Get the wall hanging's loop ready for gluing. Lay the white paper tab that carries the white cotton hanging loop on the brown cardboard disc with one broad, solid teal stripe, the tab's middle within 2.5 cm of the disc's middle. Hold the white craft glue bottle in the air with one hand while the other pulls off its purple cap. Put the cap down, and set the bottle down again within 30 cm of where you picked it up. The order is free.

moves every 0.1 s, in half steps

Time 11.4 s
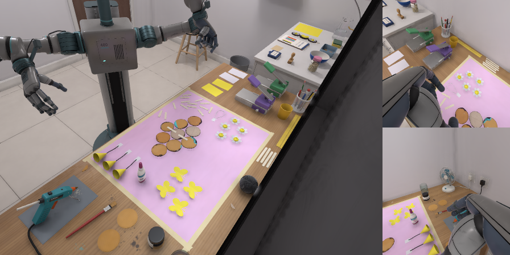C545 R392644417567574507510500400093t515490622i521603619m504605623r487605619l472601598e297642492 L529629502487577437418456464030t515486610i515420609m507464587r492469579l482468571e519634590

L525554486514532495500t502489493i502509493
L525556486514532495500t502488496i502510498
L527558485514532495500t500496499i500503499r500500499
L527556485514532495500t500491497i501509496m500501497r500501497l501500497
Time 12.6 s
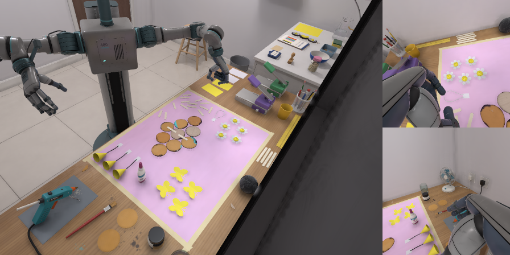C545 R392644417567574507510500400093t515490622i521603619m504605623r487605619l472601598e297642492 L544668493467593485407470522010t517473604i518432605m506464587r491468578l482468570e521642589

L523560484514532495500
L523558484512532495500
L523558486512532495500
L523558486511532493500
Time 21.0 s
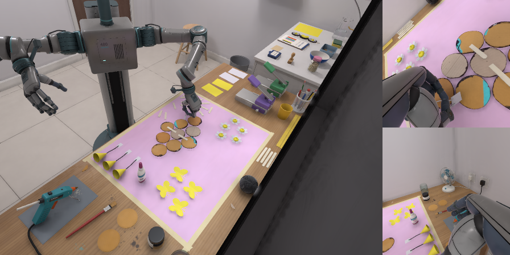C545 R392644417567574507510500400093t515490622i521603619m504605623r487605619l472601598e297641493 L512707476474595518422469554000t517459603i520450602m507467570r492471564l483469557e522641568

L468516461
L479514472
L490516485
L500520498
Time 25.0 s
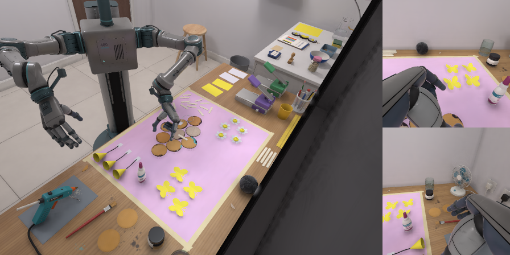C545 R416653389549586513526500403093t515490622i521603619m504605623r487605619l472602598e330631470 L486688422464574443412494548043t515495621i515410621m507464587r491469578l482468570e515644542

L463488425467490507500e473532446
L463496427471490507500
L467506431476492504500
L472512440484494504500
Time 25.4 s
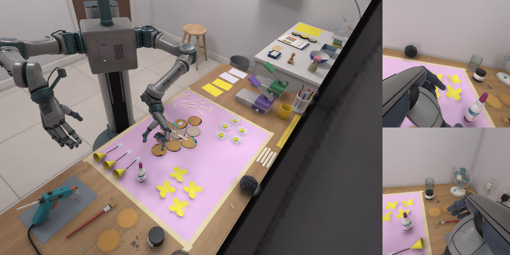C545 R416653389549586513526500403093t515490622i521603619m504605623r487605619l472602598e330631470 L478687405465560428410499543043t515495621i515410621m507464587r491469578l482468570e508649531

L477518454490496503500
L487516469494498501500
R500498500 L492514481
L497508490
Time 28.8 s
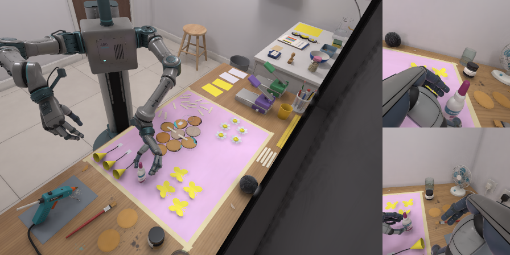C545 R416653389549586513526500403045t515516622i524576623m506577623r492531578l481532571e330630470 L472700385465557426409500542051t515486622i521420623m504419623r487418620l472417606e488659514

Rt500499500i500497500m500497500 L492516481t499500500l501500500
Rt501508498i499492499m500492498r500499497l501499498 L492512483t500495499i500503500m500502500l500501500
Rt500503500i500498500m500499500r499500500l501500500 L495508488t501483497i500509499m500505499
Rt500503500i500499500m500499500l501500500 L497506494t500499500i500499500m499500500
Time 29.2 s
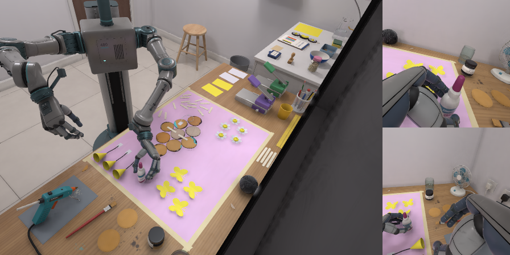C545 R416653389549586513526500403036t516521622i523573623m506572622r491531577l482532570e330630470 L470703382465557426409500542038t516477621i521426622m504422622r487419620l472418606e483661511

R500500500i500503500m500504501r500500501 L500502498m500498500
hold
Lt500498500i500505500m500505500r500505500l501515502
Lt500496500i500505500m500505500
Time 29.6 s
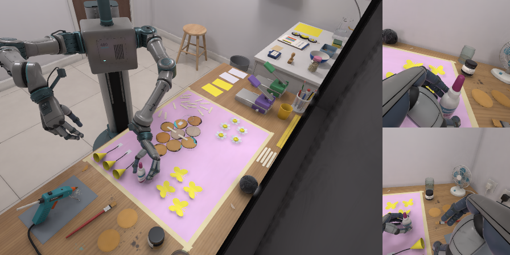C545 R416653389549586513526500404039t515520622i523575623m506575623r492531578l482532570e330631470 L470703382465557426409500542044t515482622i521424623m504423623r488422620l472426608e483661511

Li500505500m500505500r500505500
Lt500497500i500505500m500504500r500506500l500504500
Lt500497500m500504500r500506500l500501500
Lt500496500i500505500m500504500r500506500l500503500
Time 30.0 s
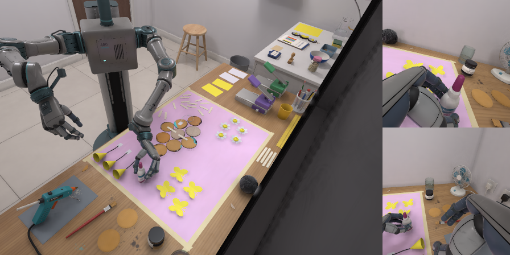C545 R416653389549586513526500404039t515520622i523575623m506575623r492531578l482532570e330631470 L470703382465557426409500542035t515479622i521429623m504428623r488428620l473433608e483661511

Lt500496500i500505500m500504500r500506500l500507500
Lt500495500i500505500m500504500r500506500l500507500
Lt500495500i500505500m500504500r500506500l500508499
Lt500495500i500505500m500504500r500506500l500507499
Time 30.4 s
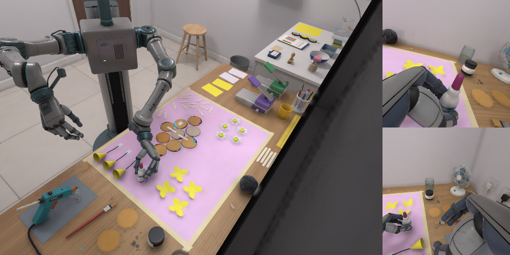C545 R416653389549586513526500404039t515521622i523575623m506575623r492531578l482532570e330631470 L470703382465557426409500542025t515474622i521435623m504433623r488435620l472442608e483661511

Lt499500500i500505499m500504500r500506500
Li501500500m500504500r500506500
Lt500499499i500499500m500505500r500501499
Lm500502500
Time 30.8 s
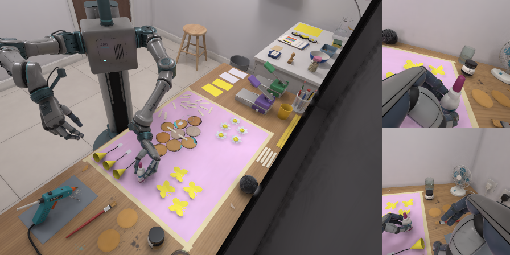C545 R416653389549586513526500404039t515520622i523575623m506575623r492531578l482532570e330631470 L470703382465557426409500542024t515476622i521436623m504437623r487440620l472446607e483661511

Lt501484496i500506499m500502499r500502499l500493501
Lt503472491i500513497m500505497
Lt504466485i499518494m500510495r501505499
Lr501506498
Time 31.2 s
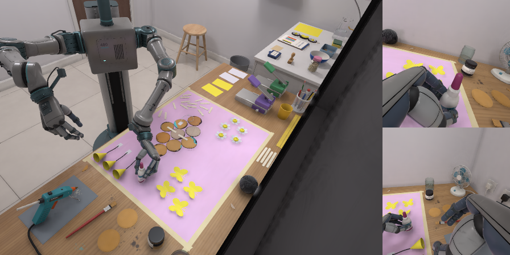C545 R416653389549586513526500404039t515521622i523575623m506575623r492531578l482532570e330631470 L470703382465557426409500542019t516471622i521437623m503437623r487440620l472440608e483661511

Lt503467485i499519494m501512495l500501500
Lt502468486m501512496
Lt501468486
R506502503 L500496500
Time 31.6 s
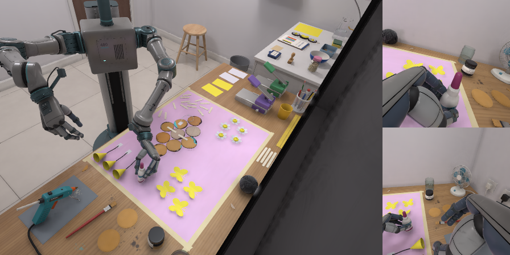C545 R416653389549586513526500403039t515521622i523575623m506575623r492531578l482532570e330631470 L470703382465557426409500542019t517471622i521437623m504437623r488441619l472441608e483661511

R517502506 L500490500
R529504511 L500482502
R540506514 L498474504500502500500
R552506519 L499466512500506500500t500468485e525488512
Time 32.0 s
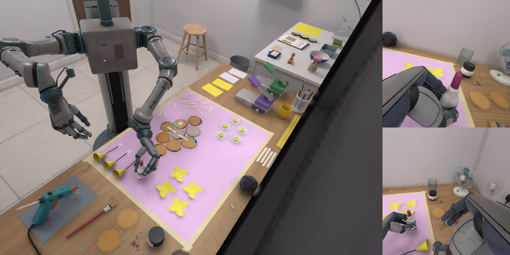C545 R423654391549586513526500404039t515521622i523575623m506575623r492531578l482532570e332630470 L470698383465557426410500543019t517471622i521437623m504437623r488442619l472441608e484659511

R558508522 L498462522500510500500
R563508524 L498462536500516500500
R565508524 L493460547500524500500
R563508524 L491464555500528500500
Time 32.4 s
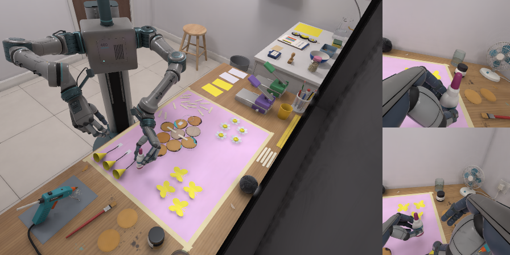C545 R437656396548587513526500404039t515521622i523575623m506575623r492531578l482532570e339629468 L468690391455557432417500555019t516472622i521437623m504437623r488441619l472441608e495655518

R563508524 L492464557500528500500
R563508524 L491470553500526500500
R560508522 L492474543500522500500t499468485
R554508519502498500500 L495482531500516500500
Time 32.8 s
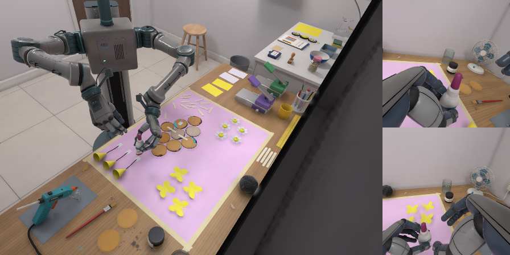C545 R449657401549586513526500404039t515521622i523575623m506575623r492531578l482532570e347628467 L466684401445557439426500567019t516472622i521437623m504437623r488441619l472441608e505651527

R544506516 L496488520500512500500
R531504511500500500500
R519502508
R508502503
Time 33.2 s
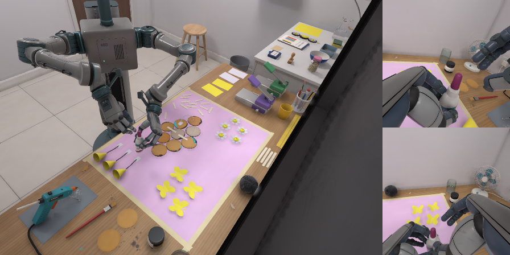C545 R456658403548586514527500404039t515521622i523575623m506575623r492531578l482532570e352627467 L466683404442557442430500571019t516472622i521438623m504437623r487441619l472441608e507650530

hold
R500500500
hold
R502500500 Lt499468486m501512495
R506506497
R512514495 Lt499469487i500517495
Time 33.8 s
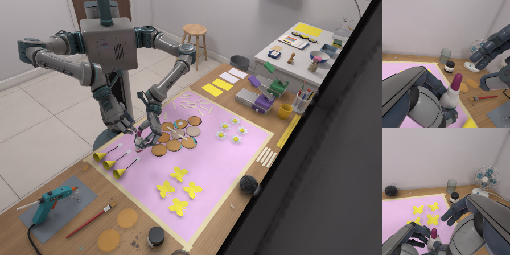C545 R457658403548586514527500404039t515521622i523575623m506575623r492531578l482532570e353627467 L465683404442557442430500571019t515472622i521438623m504437623r487441619l472441608e507650530

R518524494
R522528498t500501500i500499500m500499500
R518528500t500508499i500496500m500496499r500500499
R514524503t500503500m500496500r499500500
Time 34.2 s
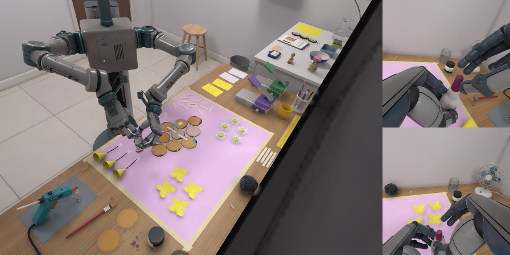C545 R461663402548587514527500404038t516521622i523574623m506575623r492531578l482532570e357630466 L466683404442557442430500571020t514472622i522439623m504437623r487441619l472441608e507650530

R510518503t500510498i500495500m500495499r500500498l501500499
R506512501t500499500i500499500m501500500r500501500l500500501 Lt500469487i498515496m501511496
Ri500501500m500501500r500500501
Rm500501500r500500501
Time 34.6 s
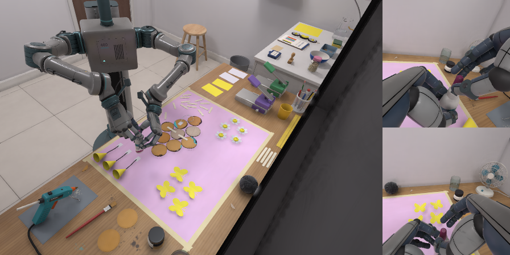C545 R463667403548587514527500404029t515526621i523570623m507571623r491532578l481532570e358631466 L466683404442557442430500571020t514473622i521439622m504437623r487441619l472441608e507650530

R500500500t500503501i500495500m500496500l501501500
Ri500495500r500500499
Rt500505500i500494500m500496500
Rt499505500i500494500m500496501
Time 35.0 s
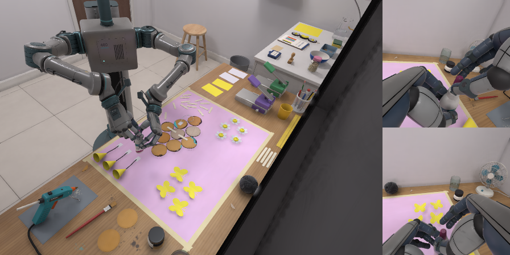C545 R463667403548587514527500404022t516529622i523566623m506567623r491532578l482532570e358631466 L466683404442557442430500571020t514473623i521439622m505437623r487441619l472441608e507650530

Rt499505500i500494499m500496500
Rt500502500i500495499m500495500
Rt500499500m500495500
Rm500495500
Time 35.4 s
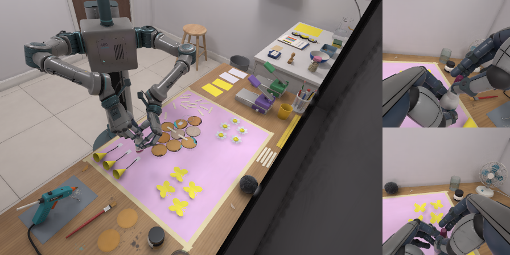C545 R463667403548587514527500404014t515531622i523559622m506561623r491532578l482532570e358631466 L466683404442557442430500571020t514473623i521439622m505437623r487441619l472441608e507650530

Rm500495500
Rm500495500
Rm500495500 Lt502469487m500511495
Ri500502501m500499500
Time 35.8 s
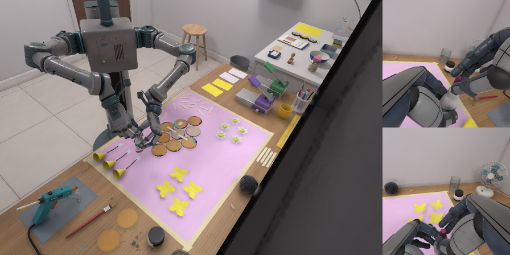C545 R463667403548587513527500404013t515529623i523559622m507556623r491532578l482532570e358631466 L465683404442557442430500571020t514473623i521439622m504437623r487441619l472441608e507650530

Rt501513496i499500500m499496497r500499498l500500499
Rt502521493i499495499m499492496r500499496l501499496
Rt501515495i499496499m499493496r500499496l502499496
Rt501513496i500497499m500490496r500499496l502500496
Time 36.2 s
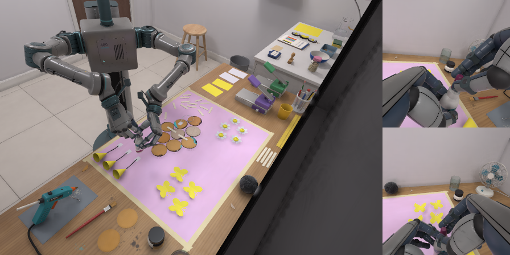C545 R463667403548587514527500404007t515534621i523557622m506557623r492531575l482532567e358631466 L466683404442557442430500571019t515473623i521439622m504438623r488441619l472441608e507650530

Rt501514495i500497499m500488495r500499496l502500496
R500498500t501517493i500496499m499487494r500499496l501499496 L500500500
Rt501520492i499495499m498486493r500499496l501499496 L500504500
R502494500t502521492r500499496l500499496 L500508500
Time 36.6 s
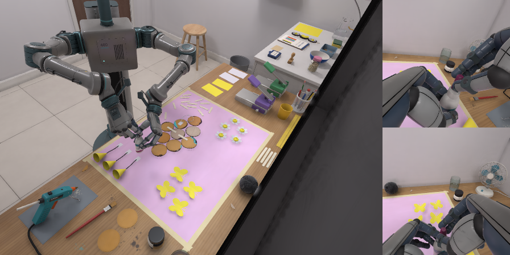C545 R462667403548587513527500404006t515534621i523556621m505556623r492529571l484531561e358631466 L466683404442557442430500571019t515473623i521439622m504438623r488441619l472441608e507650530

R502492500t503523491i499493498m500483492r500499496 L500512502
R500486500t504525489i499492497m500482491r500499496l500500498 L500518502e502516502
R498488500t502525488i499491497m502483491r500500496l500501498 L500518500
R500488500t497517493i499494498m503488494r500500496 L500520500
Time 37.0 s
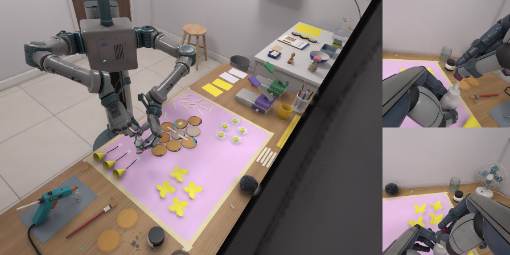C545 R463665403548586513527500404001t520538621i524556621m504554623r492528567l483531558e358630466 L466686404442557442430500571019t515473623i521439622m504438623r488441619l472441608e507652530

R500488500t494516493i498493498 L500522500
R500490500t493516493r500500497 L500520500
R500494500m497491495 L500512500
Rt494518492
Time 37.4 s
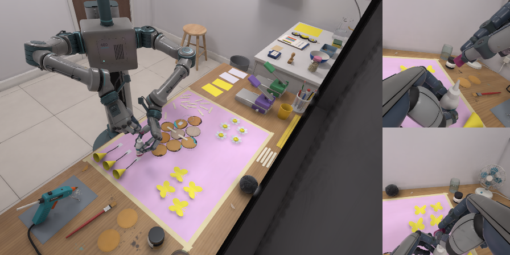C545 R463663403548586513527500404002t520536622i523555621m508552622r492528564l483531556e359629466 L466690404442557442430500571019t515473623i521439622m504438623r488441619l472441608e507654530

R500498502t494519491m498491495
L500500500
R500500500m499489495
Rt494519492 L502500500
